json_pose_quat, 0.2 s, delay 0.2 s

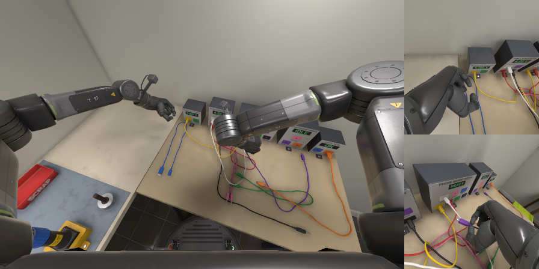R 412 -163 895, 23 3 -97, 15 -99 1, 0, tips 18 37 106, 20 52 108, 7 43 71, -10 40 62, -22 40 56. L 546 129 913, -35 -57 -74, -93 13 34, 9, tips 18 -30 107, 18 -64 108, 7 -44 75, -10 -40 66, -21 -39 59. Base. Head 0 50. Camera 87 1 1384, 61 0 -79, 0 -100 0
{"right": {"position": [0.412, -0.163, 0.895], "rotation": [0.004, -0.990, -0.078, -0.115], "gripper": 0.000, "thumb": [0.018, 0.037, 0.106], "index": [0.020, 0.052, 0.108], "middle": [0.007, 0.043, 0.071], "ring": [-0.010, 0.040, 0.062], "little": [-0.022, 0.040, 0.056]}, "left": {"position": [0.546, 0.129, 0.913], "rotation": [0.348, 0.654, -0.666, 0.089], "gripper": 0.009, "thumb": [0.018, -0.030, 0.107], "index": [0.018, -0.064, 0.108], "middle": [0.007, -0.044, 0.075], "ring": [-0.010, -0.040, 0.066], "little": [-0.021, -0.039, 0.059]}, "base": [0.000, 0.000, 0.000], "head": [0.001, 0.873]}

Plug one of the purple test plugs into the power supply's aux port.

{"right": {"position": [0.436, -0.069, 0.894], "rotation": [0.026, -0.993, -0.074, -0.086], "thumb": [0.018, 0.041, 0.104], "index": [0.020, 0.048, 0.106], "little": [-0.021, 0.040, 0.057]}, "left": {"position": [0.546, 0.129, 0.912], "rotation": [0.349, 0.654, -0.665, 0.087], "little": [-0.021, -0.040, 0.059]}}
